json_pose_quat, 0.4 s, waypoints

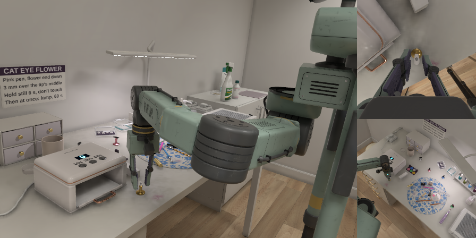R 591 127 44, 0 0 -100, -72 -70 0, 25. Base. Camera 204 774 458, 39 -88 -28, -90 -42 9
{"arm": {"position": [0.591, 0.127, 0.044], "rotation": [0.000, 0.921, -0.389, -0.001], "gripper": 0.025}, "base": [0.000, 0.000, 0.000]}

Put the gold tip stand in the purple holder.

{"arm": {"position": [0.591, 0.127, 0.045], "rotation": [0.000, 0.921, -0.390, -0.001], "gripper": 0.009}}
